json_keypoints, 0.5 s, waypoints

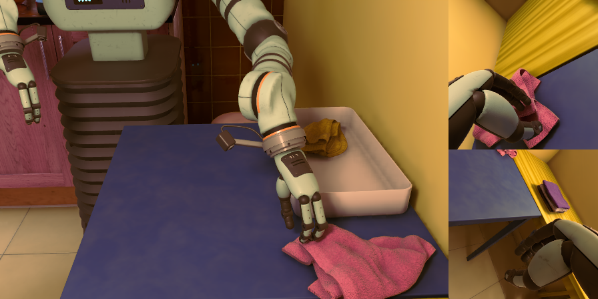R 435 -88 922, 1 0 -100, 87 50 1, 22, tips 13 22 105, 18 57 106, 4 57 105. L 698 378 845, 7 4 -100, -89 -45 -8, 26, tips 13 -20 104, 17 -58 105, 4 -59 105. Base. Camera 1234 259 1271, -88 2 -48, 2 100 -1
{"right": {"points": [433.5, -87.7, 1042.0, 416.2, -98.5, 921.9, 452.9, -77.2, 922.2], "thumb": [13.0, 21.9, 104.5], "index": [17.6, 56.9, 105.6], "middle": [3.6, 56.7, 105.4]}, "left": {"points": [689.5, 372.7, 964.8, 677.4, 367.1, 843.4, 718.1, 387.9, 847.0], "thumb": [13.2, -20.3, 104.1], "index": [17.5, -58.1, 104.9], "middle": [3.5, -59.2, 105.1]}, "base": [0.0, 0.0, 0.000]}

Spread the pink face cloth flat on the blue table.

{"right": {"points": [433.4, -87.7, 1042.1, 416.1, -98.5, 921.9, 452.7, -77.3, 922.2], "thumb": [13.0, 22.0, 104.5], "index": [17.6, 57.1, 105.7], "middle": [3.7, 56.6, 105.4]}, "left": {"points": [689.0, 372.2, 956.8, 675.9, 366.0, 835.3, 718.6, 387.9, 839.1], "thumb": [12.3, -18.7, 104.1], "index": [17.5, -59.5, 105.4], "middle": [3.5, -59.3, 105.5]}, "base": [0.2, 0.0, 0.000]}
